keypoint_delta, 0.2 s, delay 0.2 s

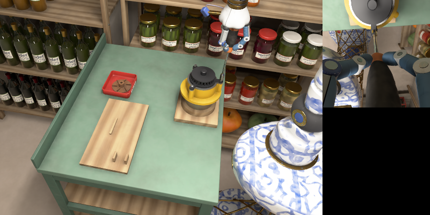R 241 560 800, 6 100 4, 69 -7 72, 18, tips 0 -14 146, 16 9 145, -16 9 146. Base. Camera 879, 2 73 68, 100 -3 0

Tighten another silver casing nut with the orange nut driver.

R498502509505498519498501456t501505498i473495485m527493484 B500500500
